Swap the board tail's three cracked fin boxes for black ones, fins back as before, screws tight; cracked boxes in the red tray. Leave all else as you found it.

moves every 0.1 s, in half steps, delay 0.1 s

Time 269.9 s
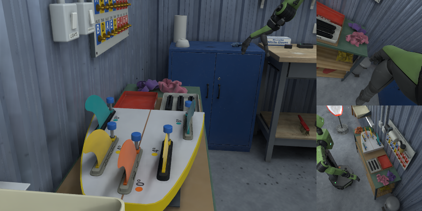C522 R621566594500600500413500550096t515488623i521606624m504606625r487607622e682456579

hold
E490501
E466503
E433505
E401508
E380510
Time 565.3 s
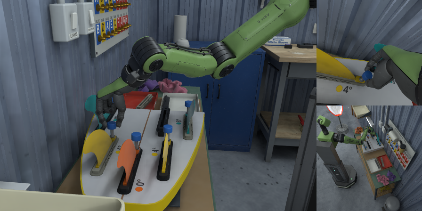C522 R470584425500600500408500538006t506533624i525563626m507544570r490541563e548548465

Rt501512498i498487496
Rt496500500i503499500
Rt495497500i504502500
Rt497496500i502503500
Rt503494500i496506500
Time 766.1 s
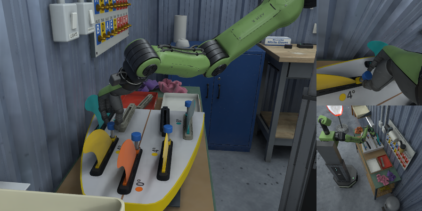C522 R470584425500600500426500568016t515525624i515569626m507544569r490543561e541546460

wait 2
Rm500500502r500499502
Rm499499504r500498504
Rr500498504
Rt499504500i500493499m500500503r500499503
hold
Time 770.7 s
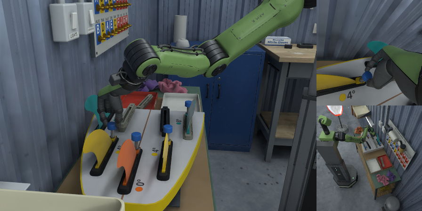C522 R470584425500600500426500567008t507531624i520563625m507545570r490541562e541546461

Rt512510497i497490497
Rt507498500i497501500
Rt506495500i498504500
Rt505495500i499505500
Rt498497500i504503500
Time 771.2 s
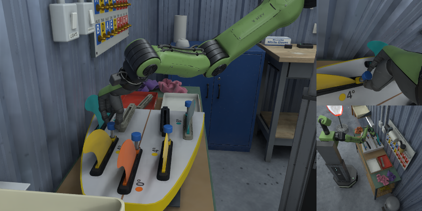C522 R470584425500600500426500567014t514527624i515567625m507545570r490541562e541546461

Rt490501500i509499500
Rt486505500i513495500
Rt487507500i512493500
Rt495508500i506493499
Rt503510500i498491499
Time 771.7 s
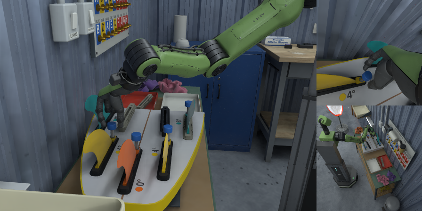C522 R470584425500600500426500568009t499530624i531563625m507545570r490541562e541546460

Rt509511499i494489497
Rt510507500i494491498
hold
Rt509506499i495493497
Rt510506499i494493497
Rt512506498i494493497
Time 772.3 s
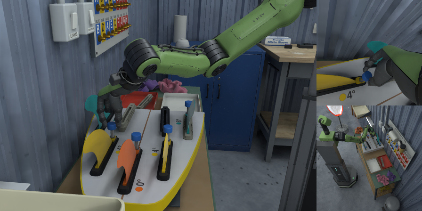C522 R470584425500600500426500568002t502535624i527559625m507545570r490541562e541546460

Rt513506498i494493497
Rt514507498i494492497
Rt514508498i494492497
Rt514509498
Rt510498501i496502500
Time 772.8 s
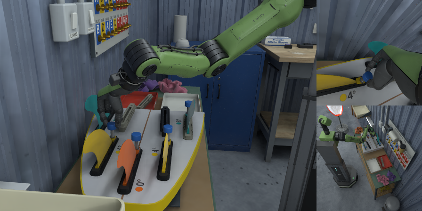C522 R470584425499600500426500567007t505531624i519563625m507545570r490541562e541546460

Rt508496501i498503500
Rt507494500i499505500
Rt501496500i502503500
Rt493499500i507501500
Rt487504500i512497500
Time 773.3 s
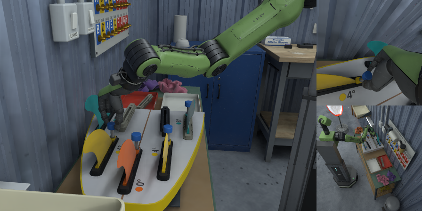C522 R470584425500600500426500568017t514525624i517569626m507545570r490541562e541546460

Rt486507500i513493500
Rt491508499i508493499
Rt500509500i501492499
Rt506511499i495490498
Rt509511499i494489497
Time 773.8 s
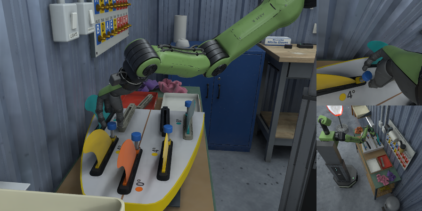C522 R470584425500600500426500568004t499533624i530561625m507545570r490541562e541546460

Rt509506500i495492498
Rt509506499
Rt510505499i495493497
Rt511506498i494493496
Rt512506498i493493496
Rt514506498i493493497
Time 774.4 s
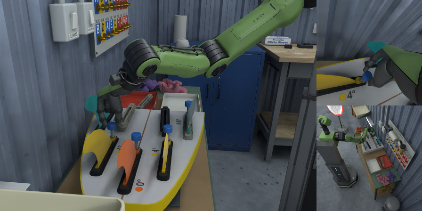C522 R470584425500600500426500567003t502535624i526560625m507545570r490541562e541546460

Rt515507498i494493497
Rt516508498i495492497
hold
Rt510507499i498492498
Rt508500500i499499500
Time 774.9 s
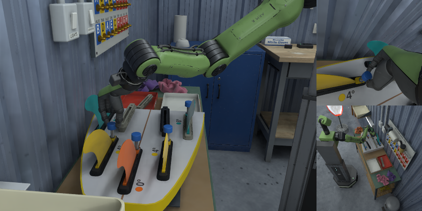C522 R470584425500600500426500567008t508531623i517563625m507545570r490541562e541546461

Rt507494500i499505500
Rt507494501i499505500
hold
hold
hold
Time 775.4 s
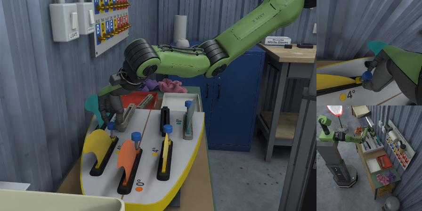C522 R470584425500600500426500568017t515525624i515569625m507545570r490541562e541546460

hold
Rm500500502r500500501
Rm499499504r500499504
hold
R500494500t500494500i500506500
R500480500500502500500t500493500i500507500m500500501
R500464500500504500500m500500501
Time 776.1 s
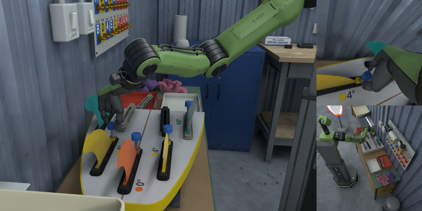C522 R470583425500600500426500568022t515522624i515573625m506544573r490540566e541546460

R503456500500504500500
R511454498502500501500
R533460492505488503500
R553470488508476506500
R561482487508470506500
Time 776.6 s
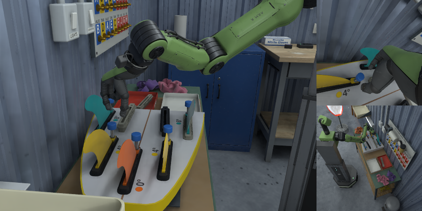C522 R474572424497600502424496565027t515518624i515576625m506544574r490540566e540544461

R561492487507468507500
R559500486505468506500
R554500487504468508500
R545500488503474507500
R533500492502482504500
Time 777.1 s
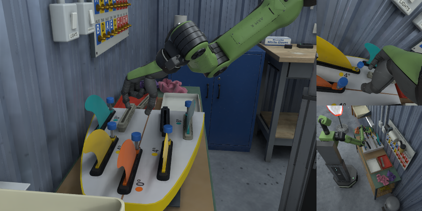C522 R491570421487599506408486538027t515518624i515576625m506544574r490540566e546550474

R516500494502490501500
hold
R500502497
hold
hold
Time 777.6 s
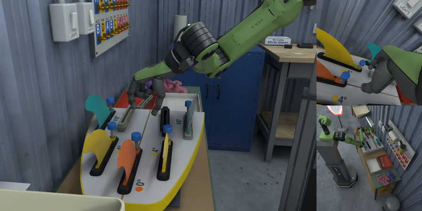C522 R492571420487599506407486533027t515518624i515576625m506544574r490540566e546551476

hold
B500500496
B500500488
B500500476
B500500464
R501500503 B500500453
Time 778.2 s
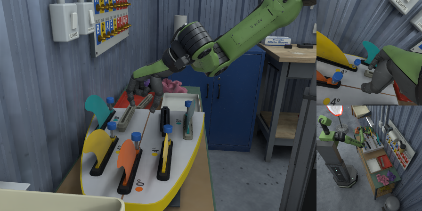C522 R491571428487599507409486538027t515518624i515576625m506544574r490540566e547551479

B500500445
B500500437
R502498501500502500500 B500500431
B500500426
R499500502 B500500423
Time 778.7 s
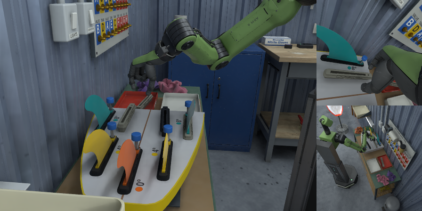C522 R488571466489599509420486558027t515518624i515576625m506544574r490540566e554551501

B500500421
B500500422
B500500423
B500500426
B500500431
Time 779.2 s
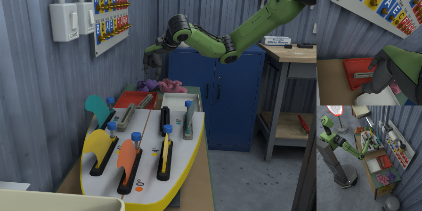C522 R497571513492599512440486579027t515518624i515576625m506544574r490540566e570551528

B500500438
B500500446
R500498498 B500500456
B500500466
R500500498 B500500477
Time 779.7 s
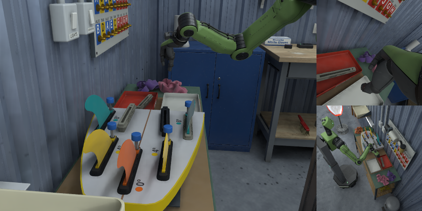C522 R512571544495599513458486589027t515518624i515576625m506544574r490540566e587551545

R500500498500498500500 B500500488
R499500496 B495500497
B482500501
B466500501
B454500501
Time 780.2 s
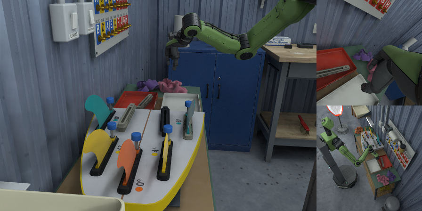C522 R518571549496599514460486590027t515518624i515576625m506544574r490540566e594551549

B449500500
B452500500
B462500500
B478500501
B493500503
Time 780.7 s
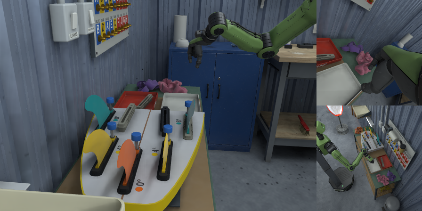C522 R542570556495599513460486590027t515518624i515576625m506544574r490540566e618551555

B500500512
B501500527
B500500542
R502496498 B500500553
B500500563
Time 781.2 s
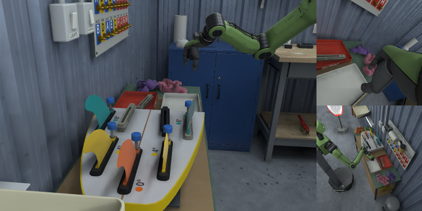C522 R535571543494599513452486586027t515518624i515576625m506544574r490540566e613551551

B500500569
B500500573
B500500573
R502498498 B500500571
B500500565
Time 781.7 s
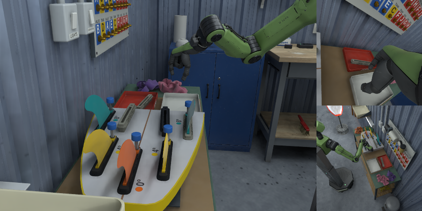C522 R520571501491599511431486571027t515518624i515576625m506544574r490540566e594551530

B500500556
R500500500 B500500545
B500500531
R501500503 B500500517
R501500504
